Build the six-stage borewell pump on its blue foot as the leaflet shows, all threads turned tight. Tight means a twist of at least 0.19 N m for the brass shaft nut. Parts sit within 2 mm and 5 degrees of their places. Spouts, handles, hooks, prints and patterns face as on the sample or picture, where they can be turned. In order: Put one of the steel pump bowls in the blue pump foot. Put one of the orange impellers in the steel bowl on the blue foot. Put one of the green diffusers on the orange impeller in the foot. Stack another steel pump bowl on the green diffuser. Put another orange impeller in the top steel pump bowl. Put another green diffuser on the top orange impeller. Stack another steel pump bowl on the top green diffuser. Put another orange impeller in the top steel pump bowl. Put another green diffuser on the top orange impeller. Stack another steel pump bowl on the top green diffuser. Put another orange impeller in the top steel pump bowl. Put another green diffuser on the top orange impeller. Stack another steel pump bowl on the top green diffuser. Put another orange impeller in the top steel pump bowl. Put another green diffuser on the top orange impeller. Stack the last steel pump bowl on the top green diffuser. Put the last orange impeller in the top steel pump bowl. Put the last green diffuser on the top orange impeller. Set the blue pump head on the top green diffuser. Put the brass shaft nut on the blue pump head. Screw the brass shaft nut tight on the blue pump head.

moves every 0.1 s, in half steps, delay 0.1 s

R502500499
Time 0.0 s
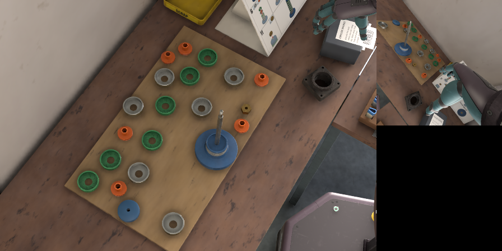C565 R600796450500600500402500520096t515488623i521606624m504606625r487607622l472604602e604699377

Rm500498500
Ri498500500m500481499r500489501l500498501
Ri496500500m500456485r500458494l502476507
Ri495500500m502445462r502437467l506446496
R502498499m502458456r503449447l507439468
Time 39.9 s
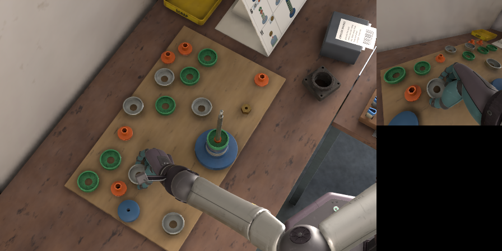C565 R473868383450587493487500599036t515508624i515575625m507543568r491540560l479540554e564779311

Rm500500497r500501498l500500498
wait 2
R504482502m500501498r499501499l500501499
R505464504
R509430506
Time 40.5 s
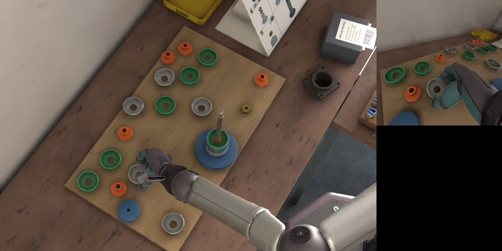C565 R473867383450587493487500599037t515508624i515575625m507543564r490541557l479541552e564779311

R517402511m500501500r500501499
R531384522502500499500
R544378534501498497500
R554378541
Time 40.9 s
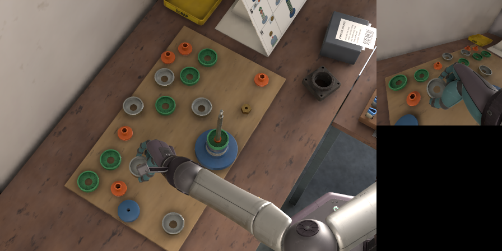C565 R475854385450587494487500599037t515508624i515575625m507545563r490542556l478541551e564765311

R561380546
R567384547501498497500
R571386546
R576388546501498497500
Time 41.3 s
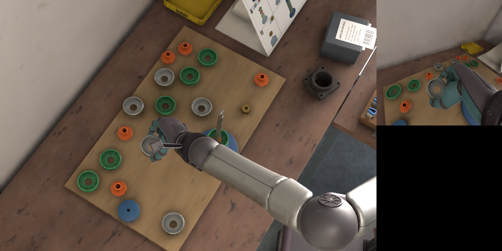C565 R485833392451587493486500599037t515508624i515575625m507545563r490542556l478541551e569741316

R580390545
R589396540
R597404532
R609418519498502501500
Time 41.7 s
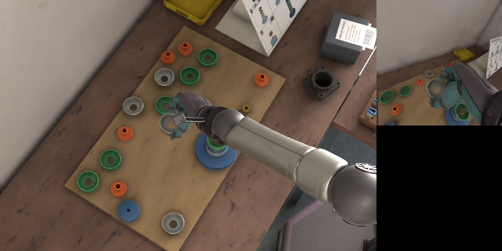C565 R498815400452588493486500599037t515508624i515575625m507545563r490542556l478541551e579721323

R616430512499502503500
R613454507499502503500
R601476508499502503500
R576494510
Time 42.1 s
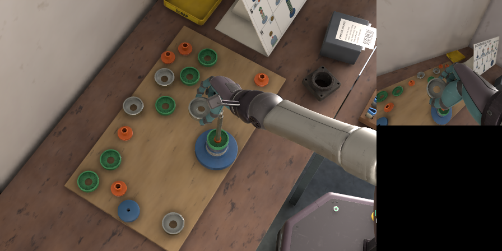C565 R516802402451587494486500599037t515508624i515575625m507545563r490542556l478541551e594706326

R550504507
R528504506
hold
hold
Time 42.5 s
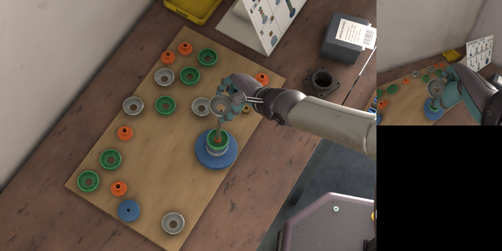C565 R526802403451587494487500599037t515508624i515575625m507545563r490542556l478541551e601700330

hold
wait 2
R504518502
R504542502
R502574503
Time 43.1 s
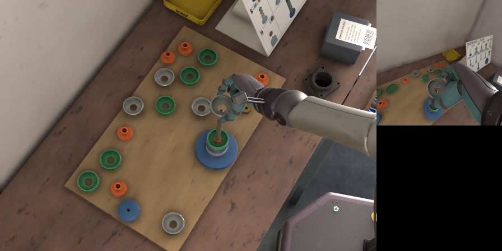C565 R526803403451587494487500599037t515508624i515575625m507545563r490542556l478541551e601700331

R502596503
R504610502
R503616501
R504618499
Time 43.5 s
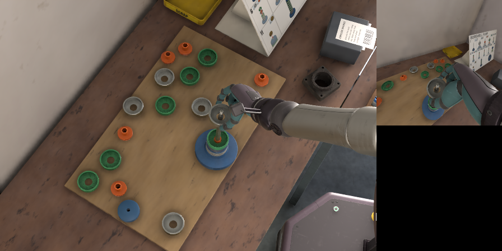C565 R526818404451587494487500599037t515508624i515575625m507545563r490542556l478541551e592703340

R504616499
R504606499
R503592501
R503566501
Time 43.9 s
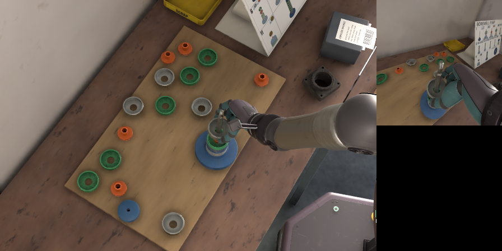C565 R527837404451587494487500599037t515508624i515575625m507545563r490542556l478541551e578714350

R503542501
R503524501
R503516501
hold
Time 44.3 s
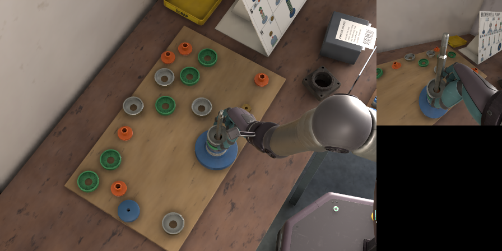C565 R527847403451587494487500599037t515508624i515575625m507545563r490542556l478541551e571721353

hold
R503500501
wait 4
R503500501
hold
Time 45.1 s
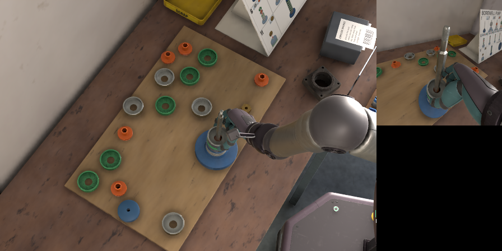C565 R527848403451587494487500599037t515508624i515575625m507545563r490542556l478541551e570722353

hold
R502498499
R499498498
hold
R500500500
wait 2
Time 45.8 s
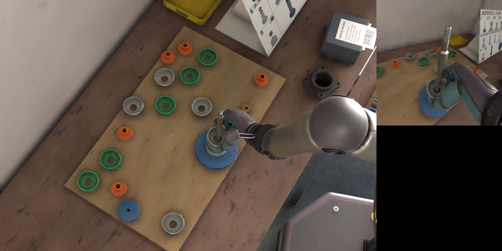C565 R526848403451587494487500599037t515508624i515575625m507545563r490542556l478541551e570722353

R503502501t500506500i501494499
Rt499500500i500499500
Rt500498500i500502500
R504498502t500496500i500504500
R517492503t500490500i500516500m500499503r500499502l500499502
R534486504i500515500m500499507r500497503l500499504
R555480507t500498500i500510500m500498507r500499506l500499503
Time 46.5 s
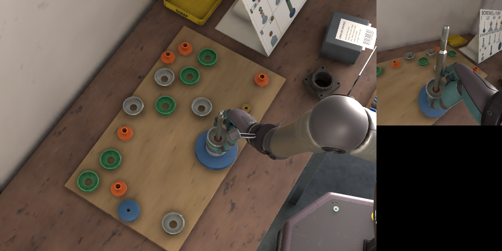C565 R528848403451587494487500599050t515500625i515586626m507544565r490541557l478541552e571722353

R565476508t500504500m500500506l501499505
R552482506m500500505r500499503
Rr500500502l501499504
Rr500500502l500500502
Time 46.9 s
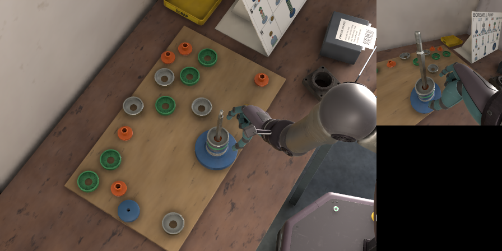C565 R537844404451587494487500599051t515502624i515591625m507543573r490540563l479539558e574717357

Rr500501503
Rr500500502l500500501
hold
R501490502t500511500i500489500r500500501
R501478502
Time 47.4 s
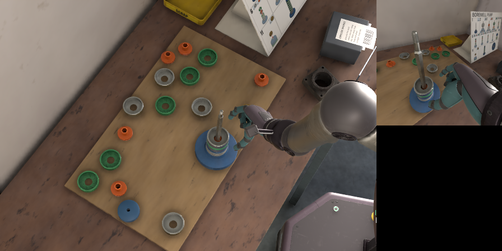C565 R537844404451587494487500599050t515502624i515591626m507543574r490540566l479539560e575717357

R496452501501500497500t500511500i500489500
R493422500501498494500t500510500i500488500e560442456
R483392499502498492500t500509500i500490500
R478376500501496490500t500509500i500494500
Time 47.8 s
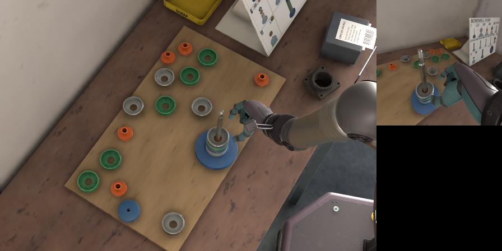C565 R536836405452588494487500599028t515516625i515575626m507543574r490540566l479539560e580712354

R464374500501496490500t500500499i500496499
R450380500501496490500t501504499i501492499m500500499r500500498l500500498
R429400501t501500500i500498500m499500500r499500500l501500500
R408430503501498494500t501506499i501496499m500500499r500500499l500500499
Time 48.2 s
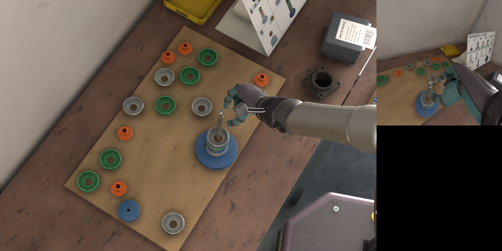C565 R530815405458591494485500599019t515522624i515567625m507543573r490540565l479539559e593703339

R396468509t500501500i500503500m500500501r500500501l500500501
R385506514m500500501
R382536518i499504501
R385556521
